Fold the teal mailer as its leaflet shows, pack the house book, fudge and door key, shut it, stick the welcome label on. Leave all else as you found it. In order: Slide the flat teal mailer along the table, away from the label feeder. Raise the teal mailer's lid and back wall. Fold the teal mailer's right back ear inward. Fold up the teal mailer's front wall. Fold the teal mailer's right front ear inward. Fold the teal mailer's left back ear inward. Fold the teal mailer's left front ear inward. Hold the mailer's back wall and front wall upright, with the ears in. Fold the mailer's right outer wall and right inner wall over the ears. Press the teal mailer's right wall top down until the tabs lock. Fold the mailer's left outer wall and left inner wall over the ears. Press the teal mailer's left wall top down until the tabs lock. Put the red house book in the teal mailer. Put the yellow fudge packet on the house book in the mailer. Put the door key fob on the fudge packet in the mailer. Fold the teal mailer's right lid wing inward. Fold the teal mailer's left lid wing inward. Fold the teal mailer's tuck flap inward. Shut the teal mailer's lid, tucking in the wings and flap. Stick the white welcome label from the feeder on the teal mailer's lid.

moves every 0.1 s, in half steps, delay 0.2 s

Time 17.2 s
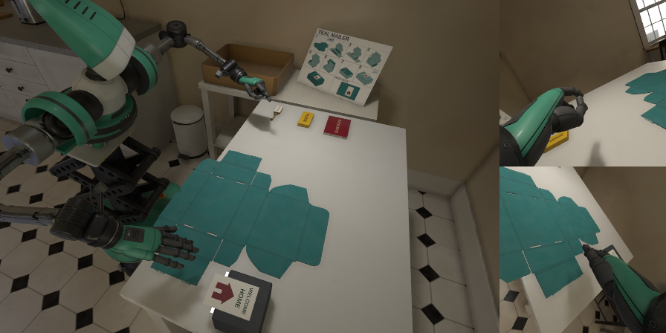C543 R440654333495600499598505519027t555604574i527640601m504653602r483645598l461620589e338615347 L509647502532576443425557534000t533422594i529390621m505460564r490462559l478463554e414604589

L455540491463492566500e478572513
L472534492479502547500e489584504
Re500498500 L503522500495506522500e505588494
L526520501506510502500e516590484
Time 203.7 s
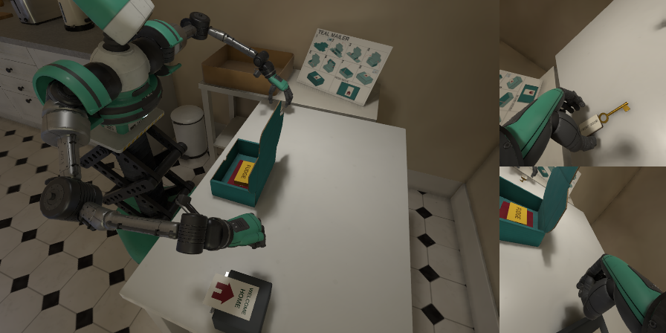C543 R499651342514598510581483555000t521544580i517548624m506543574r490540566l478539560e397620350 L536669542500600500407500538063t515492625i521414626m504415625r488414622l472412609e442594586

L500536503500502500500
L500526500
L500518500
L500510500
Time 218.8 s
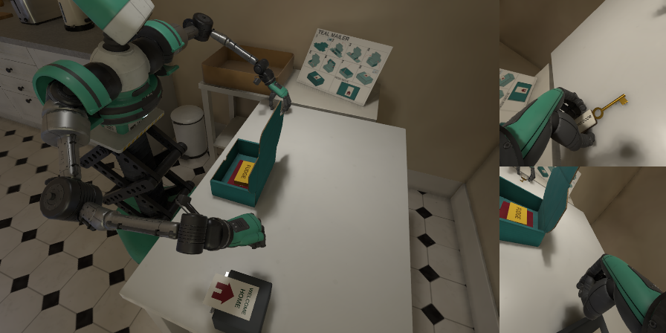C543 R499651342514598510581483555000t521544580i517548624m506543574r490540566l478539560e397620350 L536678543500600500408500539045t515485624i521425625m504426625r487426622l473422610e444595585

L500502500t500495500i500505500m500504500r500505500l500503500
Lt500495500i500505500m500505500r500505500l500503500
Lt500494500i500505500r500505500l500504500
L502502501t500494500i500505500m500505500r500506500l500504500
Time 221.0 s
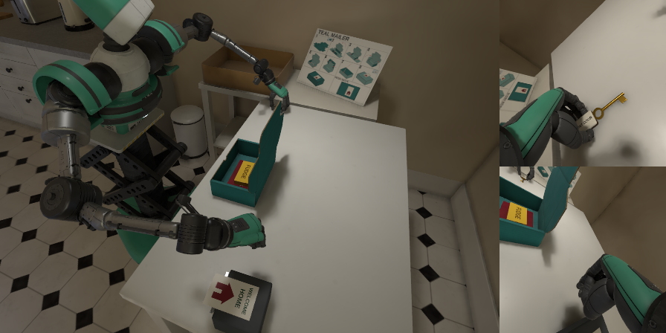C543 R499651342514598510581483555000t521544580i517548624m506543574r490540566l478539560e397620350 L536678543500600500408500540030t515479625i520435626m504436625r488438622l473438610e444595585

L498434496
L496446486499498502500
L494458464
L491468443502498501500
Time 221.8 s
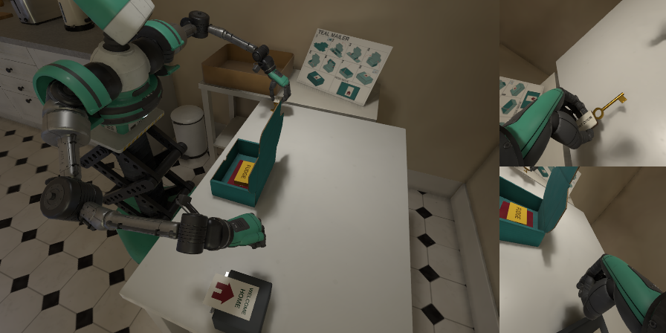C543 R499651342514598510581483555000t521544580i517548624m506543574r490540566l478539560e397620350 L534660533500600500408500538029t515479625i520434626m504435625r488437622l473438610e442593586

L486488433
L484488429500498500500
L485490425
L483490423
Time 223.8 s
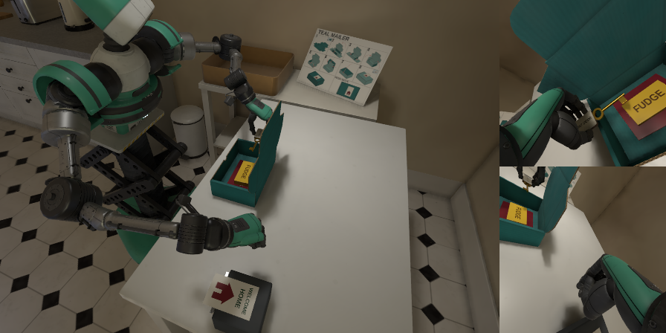C543 R499651342514598510581483555000t521544580i517548624m506543574r490540566l478539560e397620350 L509654455499600500407499536030t514480624i521435625m504436625r488437622l473438610e480606549

L468502447
hold
hold
Lt499483497i500507498m501503499r500505498
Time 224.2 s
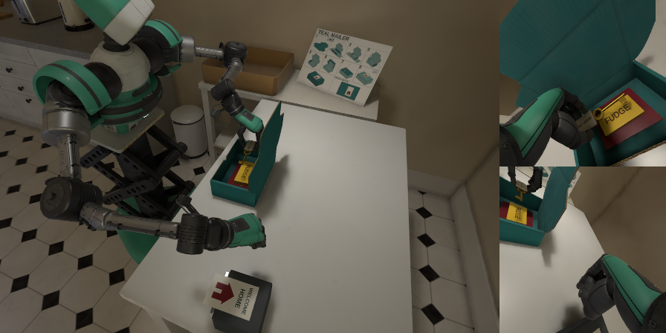C543 R499651342514598510581483555000t521544580i517548624m506543574r490540566l478539560e397620350 L500655439499600500406500535030t514480624i521435625m504436625r488437622l473438610e485608534

hold
hold
L495514481
L494530464
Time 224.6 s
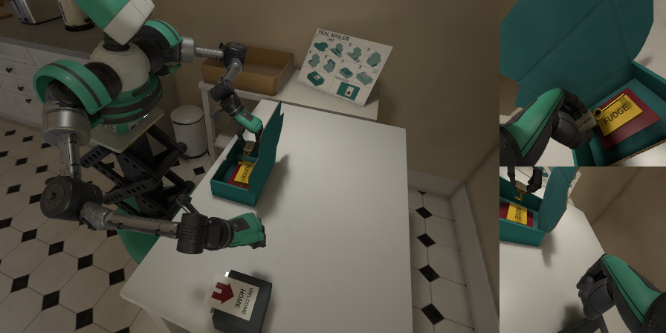C543 R499651342514598510581483555000t521544580i517548624m506543574r490540566l478539560e397620350 L500655439499600499406500535030t514480625i521435625m504436625r487438622l473438610e485608534

L494546464
L498550477
L498550490
L500540497
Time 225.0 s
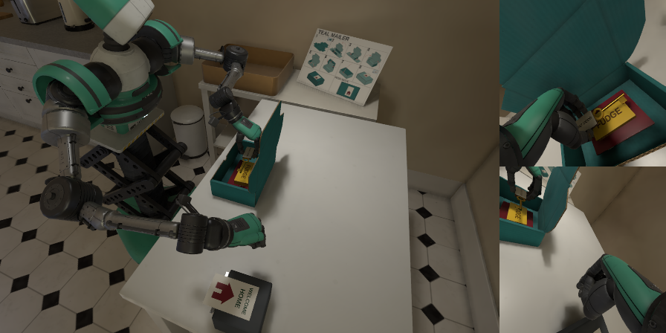C543 R499651342514598510581483555000t521544580i517548624m506543574r490540566l478539560e397620350 L499660434499600500406499535030t514480625i521435625m505436625r487438622l473438610e485611528

L501530498
L500520500
L500510500
hold
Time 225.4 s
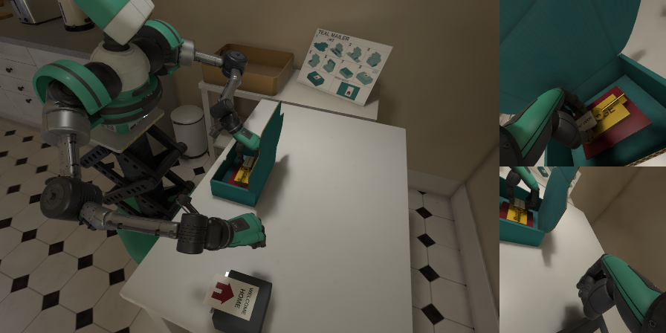C543 R499651342514598510581483555000t521544580i517548624m506543574r490540566l478539560e397620350 L499669433499600499407499536030t514480625i521435625m505436625r487438622l473438610e484615527

L500498500
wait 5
L500498500
hold
hold
hold
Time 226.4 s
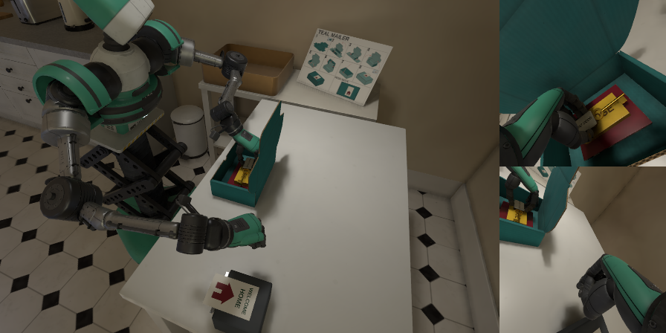C543 R499651342514598510581483555000t521544580i517548624m506543574r490540566l478539560e397620350 L499670432499600499407500535030t514480625i521435625m505436625r487438622l473438610e484616527

L500500500
L500502500
L497504500
L497506500
L500498500
hold
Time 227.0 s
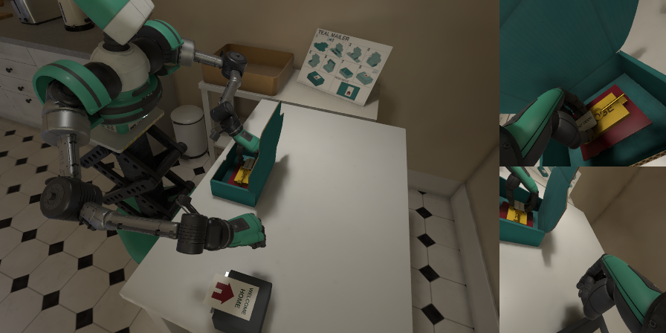C543 R499651342514598510581483555000t521544580i517548624m506543574r490540566l478539560e397620350 L499671432499600499407500535030t514479625i521435625m505436625r487438622l473438610e484616527

hold
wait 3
L499500502t500485497m500502499r501504498
Lt500493499i500503499m500501500r500502499
Lt500501500i500499500m500499500r500499500
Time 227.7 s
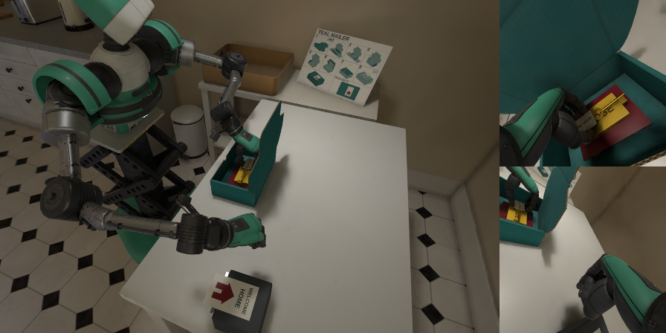C543 R499651342514598510581483555000t521544580i517548624m506543574r490540566l478539560e397620350 L499671432499600499407500536030t514480625i521435625m505436625r487438622l473438610e484616527

Li500499500l500499500
Lt500502500i500498500m500498500r500498500l500498500
Lt500502500i500498500m500498500r500498500l500497500
Lt500504500i500496500m500496500r500496500l500495500
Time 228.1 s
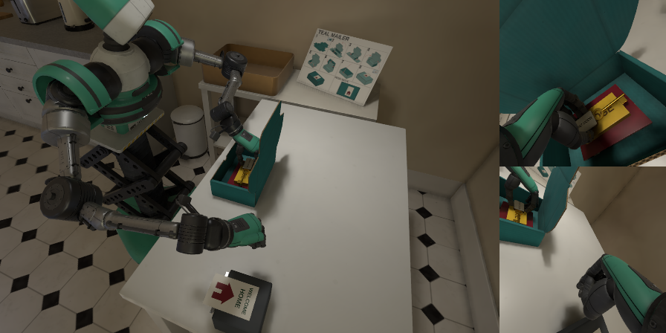C543 R499651342514598510581483555000t521544580i517548624m506543574r490540566l478539560e397620350 L499671433499600499407499535033t515481625i521433625m505434625r487436622l473437610e484616527

Lt500505500i500492500m500491500r500489500l501490500
Lt500501500r500489500l500489500
Lt500498500l500490500
Lr500498500
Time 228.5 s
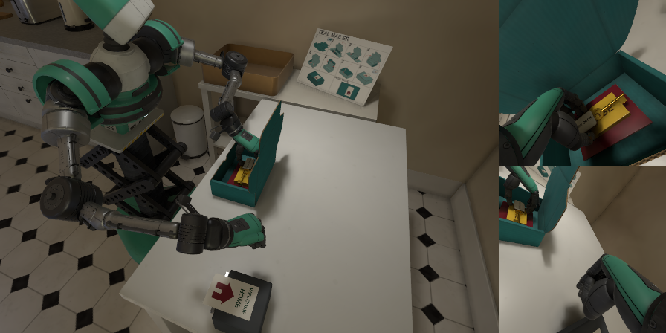C543 R499651342514598510581483555000t521544580i517548624m506543574r490540566l478539560e397620350 L499671433499600499407499535044t515485625i521427625m504427625r487428622l473429610e484616527

hold
hold
L497490500501500498500t500499500
L494478500
L492460504501500498500
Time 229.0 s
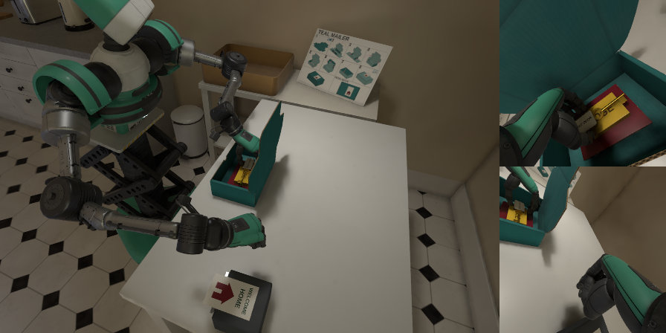C543 R499651342514598510581483555000t521544580i517548624m506543574r490540566l478539560e397620350 L499671433499600499406500535044t515483625i521424625m504424625r487424622l473421610e484616527

L495444509
L499436523
L503438539
L502458538
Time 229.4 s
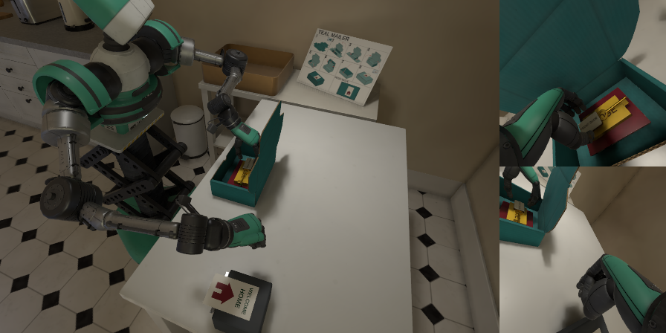C543 R499651342514598510581483555000t521544580i517548624m506543574r490540566l478539560e397620350 L498662434500600500406500535043t515482625i521424625m504424625r487424622l473421610e485614527

hold
hold
hold
hold
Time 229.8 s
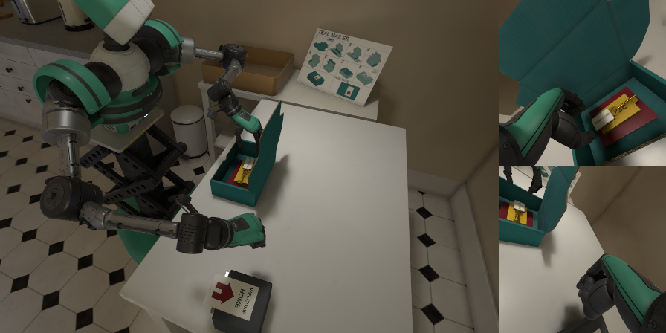C543 R499651343514598510581483555000t521544580i517548624m506543574r490540566l478539560e397620350 L498655439500600500406500535043t515482625i521424625m504424625r487424622l473421610e484610533

L503498537500508500500e492486543
L506496570500516500500e478480586
L509494591500522500500e464478608
L508494590500522500500e455478606
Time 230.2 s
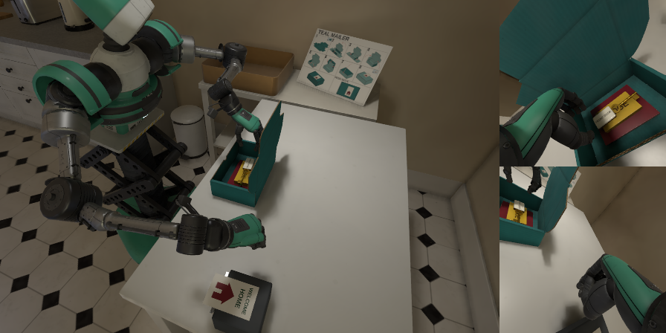C543 R499652342514598510581483555000t521544580i517548624m506543574r490540566l478539560e397620350 L499655443500600500408500539043t515482625i521424625m504424625r487424622l473421610e484610536

L509498589502522501500
L509496586502522501500
L510496587500522503500
L510496587502522504500
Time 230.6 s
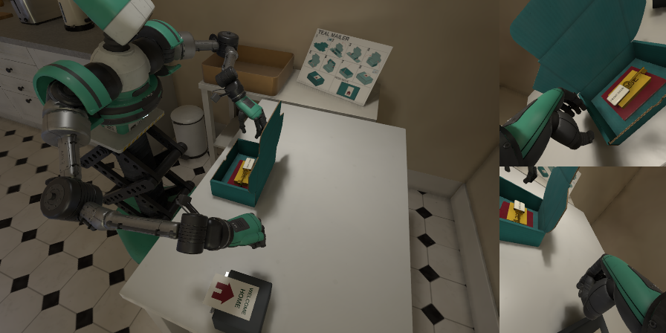C543 R499651342514598510581483555000t521544580i517548624m506543574r490540566l478539560e397621350 L501654461500600500415500552043t515482625i521424625m504424625r487424622l473421610e476605557

L512496586502522504500
L510496584500522503500
L510496584500520500500
L509496586500520497500
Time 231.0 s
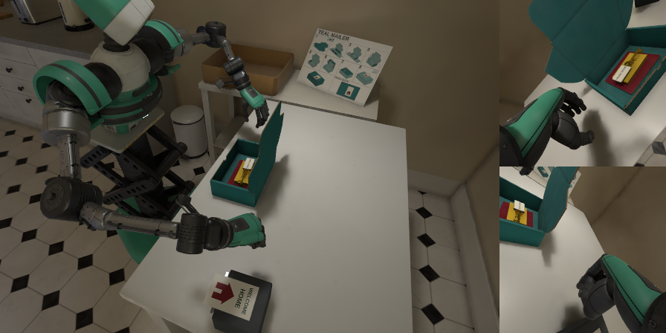C543 R499651342514598510581483555000t521544580i517548624m506543574r490540566l478539560e397621350 L503653479499600501424498565043t515482625i521424625m504424625r487424622l473421610e461600574

L510496584500520497500
L511496580500520500500
L507498550500514500500
L503498521
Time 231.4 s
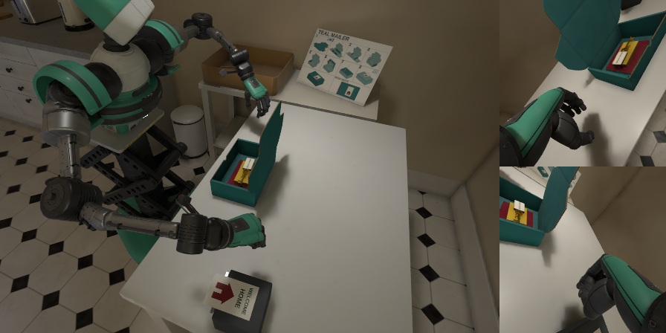C543 R499651342514598510581483555000t521544580i517548624m506543574r490540566l478539560e397621350 L505652496501600500434500575043t515482625i521424625m504424625r487424622l473421610e446594584

hold
hold
hold
Lt516493500i501489500m499495501r500499500
Lt541474493i502468496m499479503r500488501l498497499
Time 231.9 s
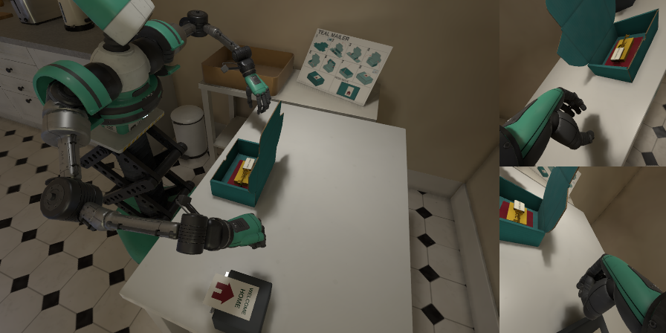C543 R499651342514598510581483555000t521544580i517548624m506543574r490540566l478539560e397621350 L506652501501600500437500578043t515482625i521424625m504424625r487424622l473421610e441592586

Lt551453478i504445482m500453498r499471499l495487497
Lt535438461i504451477m500441484r496444484l490468487
Lt500437455m501454480r496450480l491466482
Li502489490r498472484l493474481
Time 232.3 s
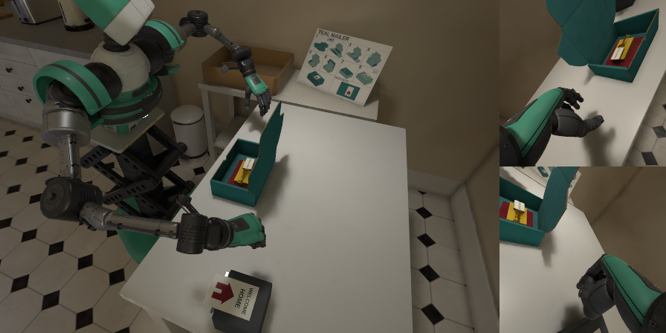C543 R499651342514598510581483555000t521544580i517548624m506543574r490540566l478539560e397621350 L506652501501600500437500577049t556459618i523390621m504400629r487410623l471416609e441592586

Lt489484488i501494494m500489491r499491492l498492493
Lt495499501i501501500m500502502r500496496l499497497
Lt496508511i502512510m500549519r501522513l500507506
Lt489515516i503519515m501597498r505578511l506544515
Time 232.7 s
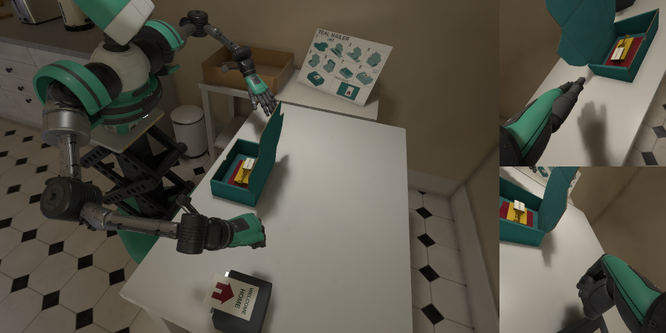C543 R499651342514598510581483555000t521544580i517548624m506543574r490540566l478539560e397621350 L506652501501600500437500577026t559398574i526360601m504353608r483362604l461381589e441592586

Lt480519516i502521515m501593456r507600472l515577492
Lt480515509i501515509m500553442r505569443l516568459
Lt487508503i500509505r502523447l515531455
Lt493504500i500507503m500501489l505504475
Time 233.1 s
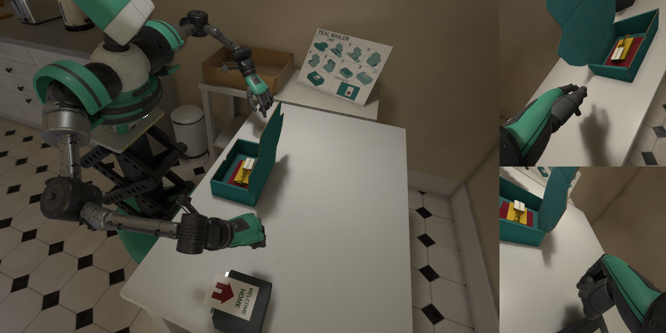C543 R499651342514598510581483555000t521544580i517548624m506543574r490540566l478539560e397621350 L506652501501600500437500577000t547412591i529378615m505448605r488440611l463432603e441592586

Lt497503502m500500494l500500493
Ri500498500 Lt499502501m500499495l500500497
Rt507505503i499514504m500500505r500500501 Lt500501500
Rt520521508i499547502m498511531r500499515l500499506 Lt501501499l500500498
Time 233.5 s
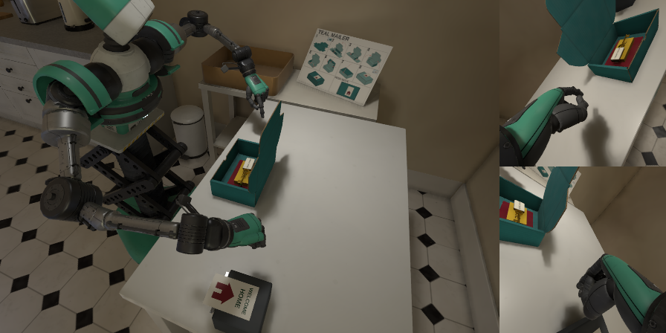C543 R499651342514598510581483555000t521544580i517548624m506543574r490540566l478539560e397621350 L506652501501600500437500577000t532421594i529389621m505460568r490463559l478463558e441592586

Rt529535506i502576487m497554550r497526547l496506527
Rt528543497i509573474m498597528r493577546l486541543 Ll500500498
Rt516541484i509548471m500595493r493597515l480577522 Ll500499499
Rt502527483i507521482r496572487l486575496
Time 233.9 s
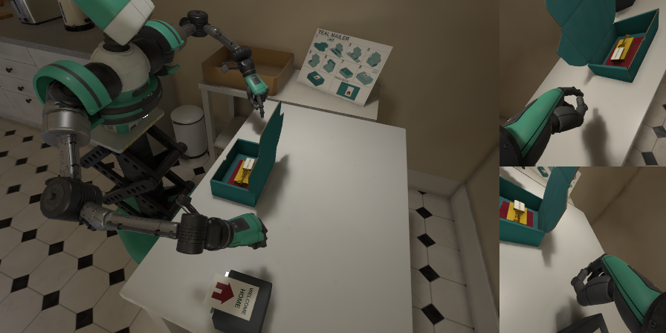C543 R499651342514598510581483555000t541563590i516595627m504557610r490541589l480539570e397621350 L506652501501600500437500577000t533422594i529390621m505460564r490463559l478463556e441592586

Rt497512490i503503497m501511492r499530483l497538486
Rt498500501i502500500m501492506r500510492l500507494
Rt498491510i502488510m500449521r501478513l501493504
Rt492484517i503479515m501405497r505423512l508456513
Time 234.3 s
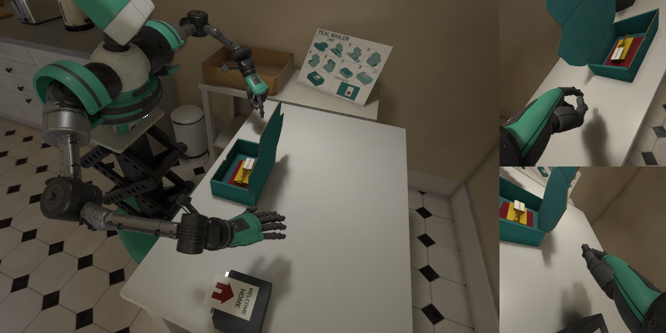C543 R499651342514598510581483555026t556603574i526640601m504650606r483638604l459618591e397621350 L506652501501600500437500577000t533422594i529390621m505460564r490463559l478462555e441592586

Rt482480516i502476515m501409455r507400473l517425489
Rt480484512i501484508m500447442r506431444l517434460
Rt486490505i501494502m500487463r502477447l515470453
Rt494497499i501500499m500499489l505496474
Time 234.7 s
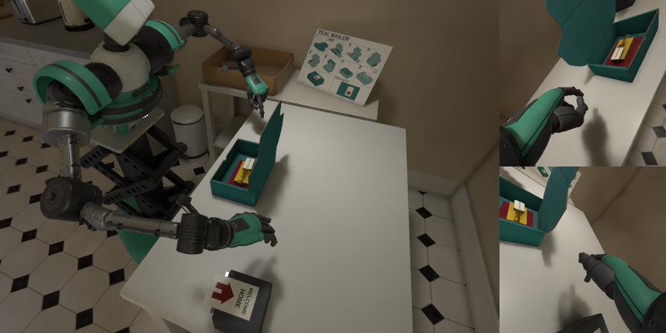C543 R499651342514598510581483555000t547588591i528617619m505552605r488561612l464567603e397621350 L506652501501600500437500577000t533422594i529390621m505460564r490463559l478462555e441592586

Rt498498500i501503498m500500494r500500493
Ri500503498m500501495l500500498 B499500500
Rt500499500i500503498l500500498 B491499501
Rt499499500i500504498 B479498503
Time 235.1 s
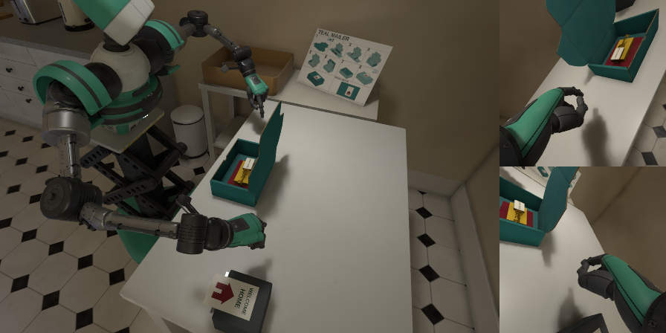C543 R499651342514598510581483555000t533579594i529607624m505539567r490538559l479537557e397621350 L506652501501600500437500577000t533422594i529390621m505460564r490463559l478462555e441592586

Rt500500499 B469496504
Ri501504497 B472497504
Ri501504497 B484498502
Ri501504497
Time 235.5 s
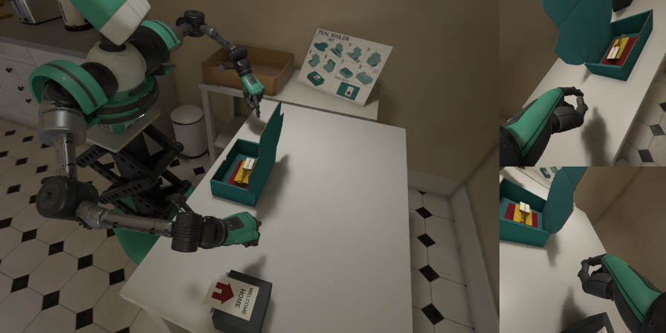C543 R494652345514599510581483556000t532578595i528606624m505540564r490538559l478537555e391621351 L500652503500600500436500577000t533422594i529390621m505460564r490463559l478462555e433592588

Ri500504497
Ri500504497
Ri500504497
hold
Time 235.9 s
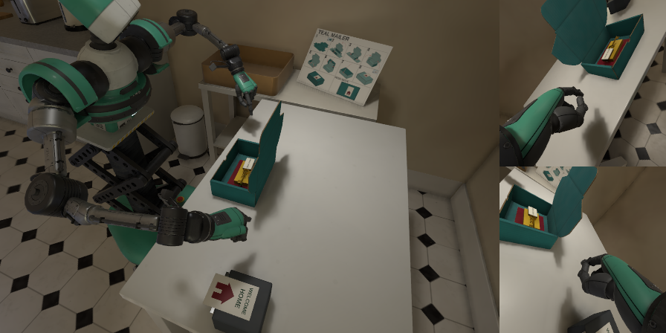C543 R490652346514599510581483556000t533578594i528606624m505540564r490538559l478537555e387621352 L495652505501600500436500577000t533422594i529390621m505460564r490463559l478462555e429592590

hold
hold
hold
hold
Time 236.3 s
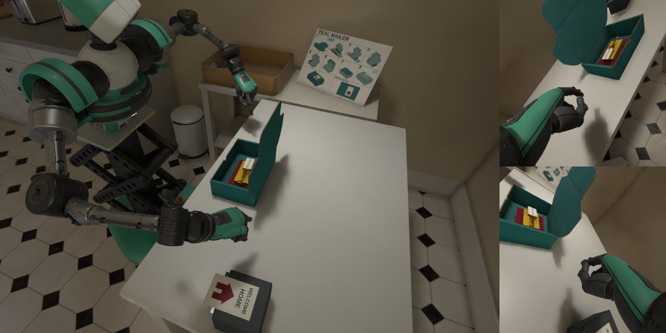C543 R489651346514598510581483556000t533578594i528606624m505540564r490538559l478537555e388621352 L494651505501600500436500577000t533422594i529390621m505460564r490463559l478462555e429592590

hold
R483498514504500498500 L492498469500502500500
R470500527508498496500 L485500437500504500500
R460504532511498496500 L477500418500506500500
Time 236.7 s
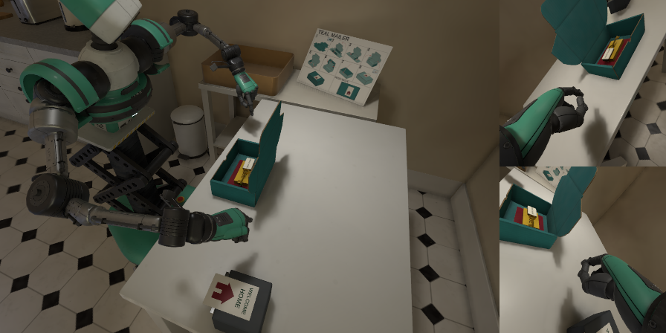C543 R490651346514598510581483556000t533578594i528606624m505540564r490538559l478537555e388621352 L495652505501600500436500577000t533422594i529390621m505460564r490463559l478462555e429592590

R461504530511498496500 L479500420500506500500
R464502530511498496500 L481500424500506500500
R471502528511498496500 L481502429498506499500
R474502528511498496500 L481502432498506499500
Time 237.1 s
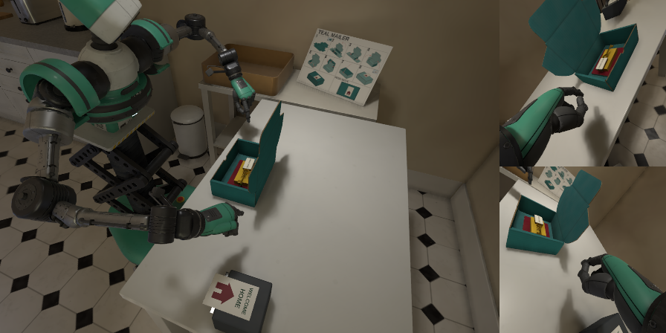C543 R483652352516597516580477556000t533578594i528606624m505540564r490538559l478537555e378623351 L491652491500600500439500579000t533422594i529390621m505460564r490463559l478462555e439596585

R474502525511498496500 L481502429500506500500
R474504528515496494500 L478504414500508500500
R476508529519496493500 L477506400500510500500e572528427
R485510524521496494500 L477510400500510500500e567524420
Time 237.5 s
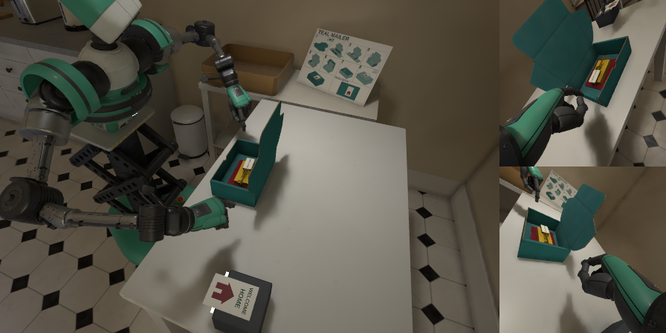C543 R477652358519595524578471555000t533578594i528606624m505540564r490538559l478537555e371624350 L487652476500600500442500582000t533422594i529390621m505460564r490463559l478462555e450601577

R498512514521494494500 L479510410500510500500
R521510500518490497500 L483512423498512499500
R539512488518486500500 L486516436498512499500
R554510480517486501500 L493518452498512499500
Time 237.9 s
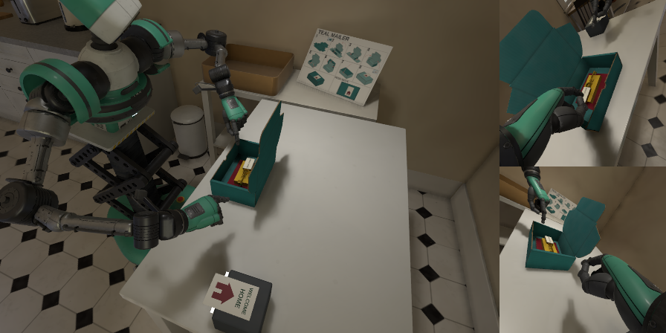C543 R474653363523590537575460552000t533578594i528606624m505540564r490538559l478537555e367627351 L483654456500600501448499586000t533422594i529390621m505460564r490463559l478462555e463606562

R559512476517486501500 L497522466500512500500
R552510481514486502500 L500528482500510500500
R543508492513488500500 L499536492500506500500
R533504507507492501500 L498542499
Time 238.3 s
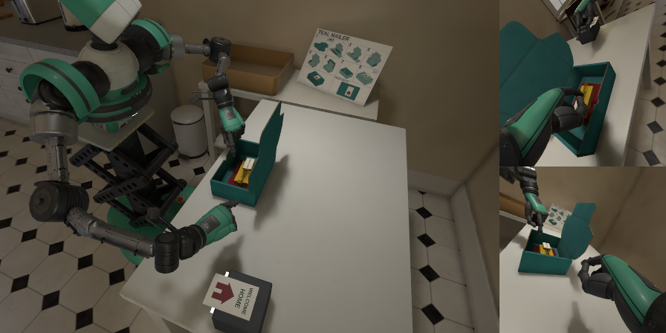C543 R484656360518585550570453554000t533578594i528606624m505540564r490538559l478537555e385630356 L481658446500600500456500590000t533422594i529390621m505460564r490463559l478462555e468610552

R527502520 L500542500
R525500532 L502536501
R526500535 L500526500
R518500525
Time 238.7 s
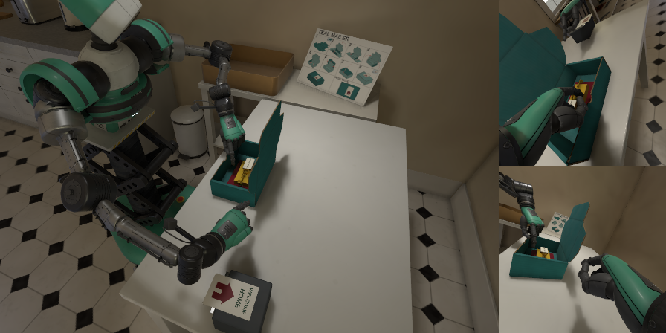C543 R491657361514581557566450555000t533578594i528606624m505540564r490538559l478537555e400626361 L481666445500600501458500591000t533422594i529390621m505460564r490463559l478462555e467614551

Lt500500502
L500510500502500501500
Lt500502504
hold
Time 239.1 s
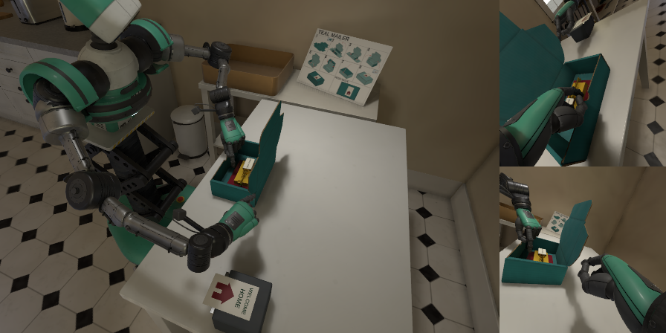C543 R495656367514582556567450556000t533578594i528606624m505540564r490538559l478537555e402627363 L481668445501600499459501591000t533421592i529390621m505460564r490463559l478462555e467615552

Lt500503504
Lt500503505
R503500497 Lt500504505
R502502494 Lt500504505
Lt500504505
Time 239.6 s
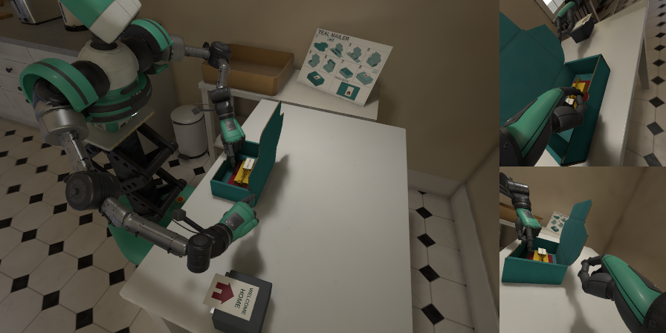C543 R495657366515581556567450555000t533578594i528606624m505540564r490538559l478537555e401627363 L481668445500600499459501591000t532420593i529390621m505460564r490463559l478462555e467615552

hold
Lt501504506
Lt501505506
R503500513
R504500532e480514496
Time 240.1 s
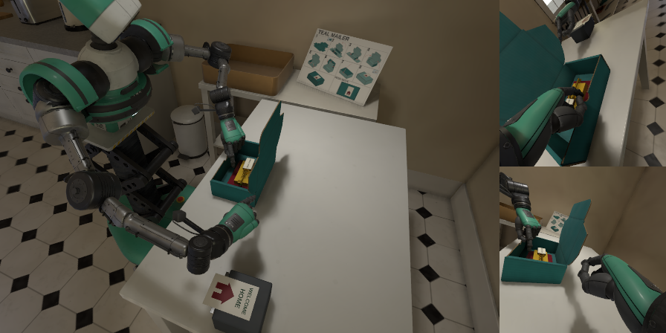C543 R495657366515581556567450555000t533578594i528606624m505540564r490538559l478537555e402627363 L481668445500600499459501591000t532421593i529390621m505460564r490463559l478462555e467615552

R496500539497500495500
R481500526492496488500 Lt501505506
R469500516488494480500
R467502514485492472500i501504497 Lt500506507
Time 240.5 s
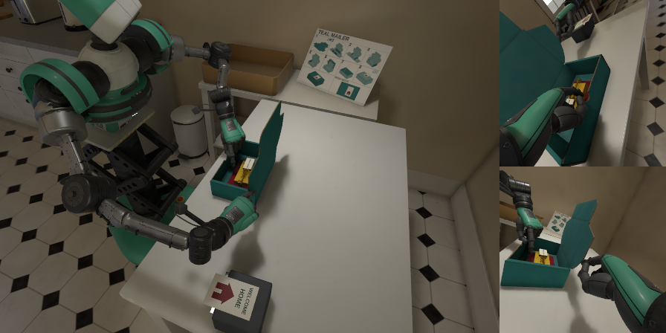C543 R495657372516582555565450556000t533578594i528606624m505540564r490538559l478537555e398629362 L481668444500600498459501591000t533421593i529390621m505460564r490463559l478462555e467615552

R469504524486496470500i502504497
R472502539489504473500i503504496
R478500552493514481500
R485496558495524491500i504505495
